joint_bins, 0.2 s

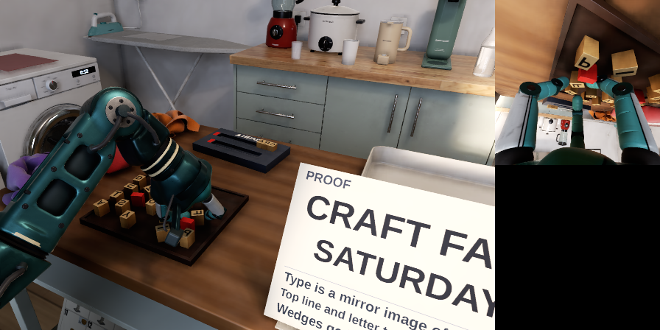R joints 2 -8 131 -30 -93 -87, 430 -43 38, 54 15 -83, 1 98 18, 32, tips 0 -24 153, 21 12 153, -21 12 152. Torso joints 689. Base. Camera 1 -355 406, 79 39 -47, 45 -89 2

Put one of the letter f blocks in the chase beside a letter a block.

128 128 128 128 128 128 48 128 130 128 125 127 128 130 127 128 128 128 128 128
